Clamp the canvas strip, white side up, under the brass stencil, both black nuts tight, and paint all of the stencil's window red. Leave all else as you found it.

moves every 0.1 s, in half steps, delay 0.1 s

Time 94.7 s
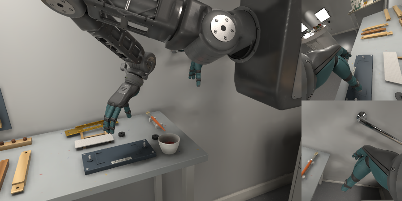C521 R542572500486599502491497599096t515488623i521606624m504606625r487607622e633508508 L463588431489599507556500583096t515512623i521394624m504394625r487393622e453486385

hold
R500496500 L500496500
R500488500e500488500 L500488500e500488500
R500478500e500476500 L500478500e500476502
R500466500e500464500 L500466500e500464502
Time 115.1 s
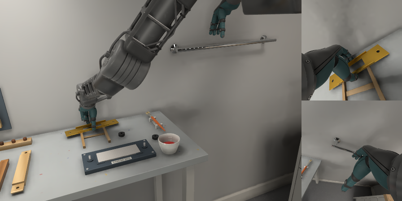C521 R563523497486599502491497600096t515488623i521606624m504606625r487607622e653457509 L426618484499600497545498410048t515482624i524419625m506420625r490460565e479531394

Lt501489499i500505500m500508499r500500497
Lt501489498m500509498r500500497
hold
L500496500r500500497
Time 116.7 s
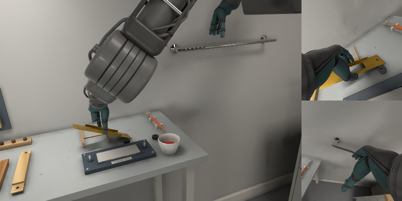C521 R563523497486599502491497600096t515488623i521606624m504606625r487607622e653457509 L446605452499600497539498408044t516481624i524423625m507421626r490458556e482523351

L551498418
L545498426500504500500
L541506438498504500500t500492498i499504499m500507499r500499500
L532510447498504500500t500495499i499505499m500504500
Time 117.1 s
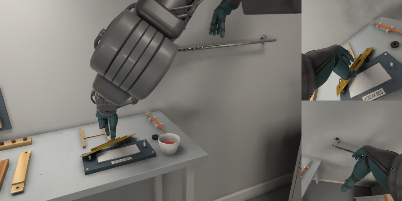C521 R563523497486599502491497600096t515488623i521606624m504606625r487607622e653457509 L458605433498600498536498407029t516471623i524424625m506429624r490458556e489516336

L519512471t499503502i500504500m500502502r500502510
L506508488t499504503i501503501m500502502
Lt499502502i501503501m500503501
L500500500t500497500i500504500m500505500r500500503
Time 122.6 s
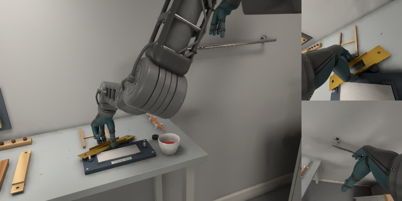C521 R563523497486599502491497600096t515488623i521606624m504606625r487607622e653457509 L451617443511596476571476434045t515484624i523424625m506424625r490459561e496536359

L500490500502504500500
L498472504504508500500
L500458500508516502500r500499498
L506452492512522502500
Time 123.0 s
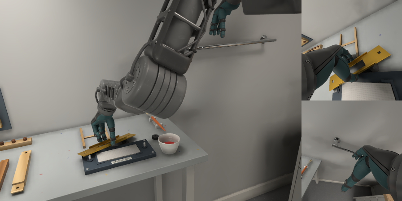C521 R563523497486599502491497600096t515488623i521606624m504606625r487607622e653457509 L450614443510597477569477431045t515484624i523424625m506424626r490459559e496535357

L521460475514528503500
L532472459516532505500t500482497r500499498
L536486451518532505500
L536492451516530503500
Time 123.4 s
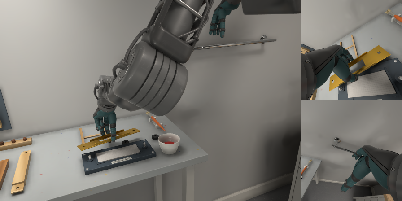C521 R563523497486599502491497599096t515488623i521606624m504606625r487607622e653457509 L455607438504599486553486416045t515484624i523424625m506424626r490458556e494528345

L530494457514526503500
L525496465512522502500
L519504473510516502500
L511514484506510500500
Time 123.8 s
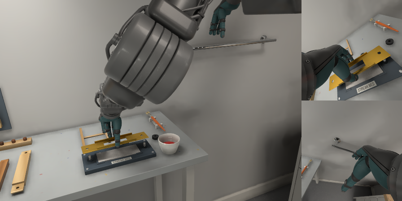C521 R563523497486599502491497600096t515488623i521606624m504606625r487607622e653457509 L461606430500600496538496408045t515484624i523424625m506424626r490458556e494518333

L504516492
L500508498500502500500
hold
L500498500
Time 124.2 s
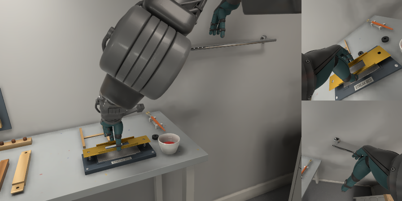C521 R563523497486599502491497600096t515488623i521606624m504606625r487607622e653457509 L462609428500600497535498406045t515485624i523424625m506424626r490458556e493515332

hold
L500502500
L500506500
L500510500
L500510500502500500500
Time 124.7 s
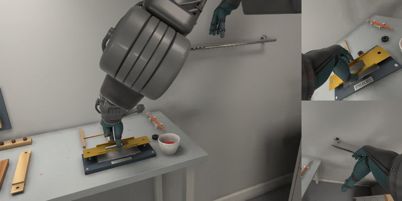C521 R563523497486599502491497600096t515488623i521606624m504606625r487607622e653457509 L462609428500600497534497406045t515484624i523424625m506424626r490458556e493516332

L500510500
L500510500
L500510500500498500500
L500510500
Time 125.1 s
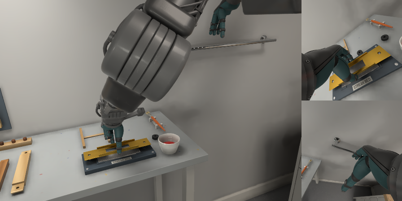C521 R563523497486599502491497600096t515488623i521606624m504606625r487607622e653457509 L462612428500600498534498406045t515485624i523424625m506424626r490458556e494517333

L500510500
L500510500
L498510500
L500508500
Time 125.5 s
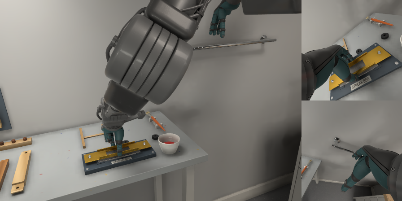C521 R563523497486599502491497600096t515488623i521606624m504606625r487607622e653457509 L462614428500600498535498406045t515484624i523424625m506424626r490458556e494518334

L500504498
L500498498500500500500
hold
hold
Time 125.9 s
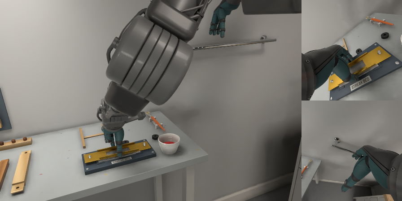C521 R563523497486599502491497600096t515488623i521606624m504606625r487607622e653457509 L462615428500600499535499406045t515485624i523425625m506425625r490458556e495518334

hold
hold
hold
L500500500t501490499i500505499m500505499
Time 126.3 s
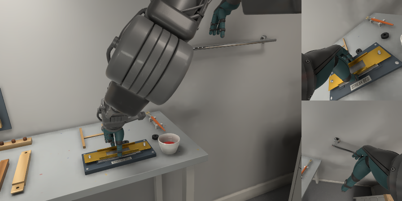C521 R563523497486599502491497600096t515488623i521606624m504606625r487607622e653457509 L462615428500600499535499406045t515485624i523425625m506425625r490458556e495518334

Lt500499500i500501500m500501500
Lt500502500i500498500m500498500
Lt500503500i500496500m500496500
Lt500505500i500492500m500492500r500501502
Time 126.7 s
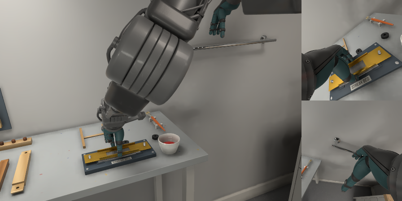C521 R563523497486599502491497600096t515488623i521606624m504606625r487607622e653457509 L462615428500600499535499406048t515487625i523424625m506424625r490458556e495518334

Lr500501505
Lt500501500i500496500m500496500r500502506
Lr500501506
Lr500501505
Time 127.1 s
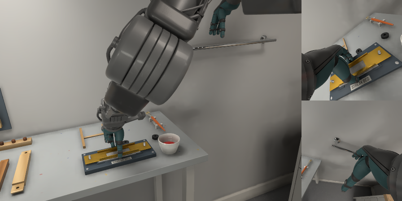C521 R563523497486599502491497600096t515488623i521606624m504606625r487607622e653457509 L462615428500600499535499406059t515491625i523417625m506417625r490459560e495518334

Lr500500504
hold
hold
L500490500
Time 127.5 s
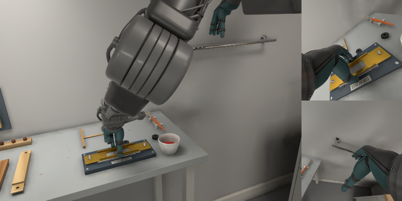C521 R563523497486599502491497600096t515488623i521606624m504606625r487607622e653457509 L462615428500600499535499406058t515490624i523416625m506417625r490460566e495518334

L500472500
L502458502502494500500
L504458508504482502500
L508468512504470504500
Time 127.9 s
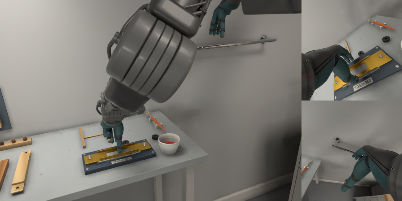C521 R563523497486599502491497600096t515488623i521606624m504606625r487607622e653457509 L462609428499600500538500407058t515490624i523416625m506417625r490460566e496517332

L505482514506464504500
L503490514506464504500
L505494516506464504500
L507496516506462504500e589544538
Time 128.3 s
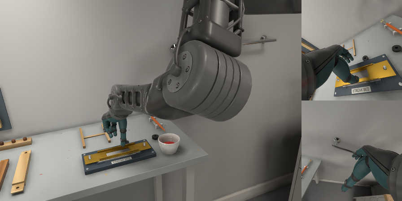C521 R563523497486599502491497600096t515488623i521606624m504606625r487607622e653457509 L463605432496600503559504420058t515490624i523416625m506417625r490460566e515527334

L507496516508462504500e575534537
L503496516508462506500e566528539
L505496518506464506500e564526545
L507498520506464504500e556524546
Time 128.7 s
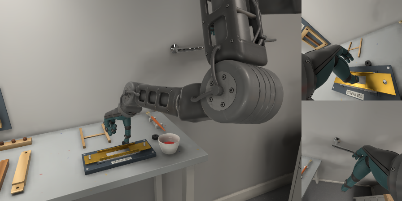C521 R563523497486599502491497600096t515488623i521606624m504606625r487607622e653457509 L464604436491599506578511439058t515490624i523416625m506417625r490460566e531535341

L505502518504462500500e544524550
L503506518500462498500e530524551
L503510518498462496500e518522551
L503514518498462494500e506522550
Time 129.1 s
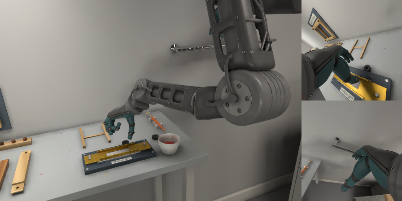C521 R563523497486599502491497600096t515488623i521606624m504606625r487607622e653457509 L465604440490599506592512462058t515490624i523416625m506417625r490460566e540540351

L503514518498462492500e498520550
L503514520496464492500e492518548
L503514520496464492500e486518547
L503514518496464494500e482516543
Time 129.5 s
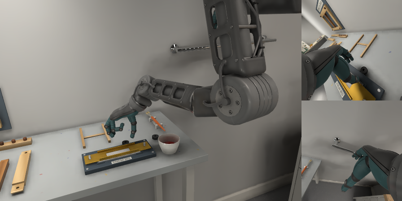C521 R563523497486599502491497599096t515488623i521606624m504606625r487607622e653457509 L466606443493600503599507484058t515490624i523416625m506417625r490460566e541544361

L503512516498468494500e478514537
L503510516498472494500e473510531
L502510512498476494500e469508523
L500506510498480496500e471506519
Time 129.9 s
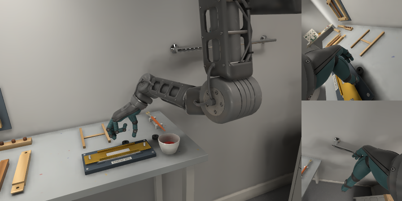C521 R563523497486599502491497600096t515488623i521606624m504606625r487607622e653457509 L467609447497600499599503510058t515490624i523416625m506417625r490460566e537546369

L500506506498486498500e477504513
L502504504498490498500
L502502502
hold
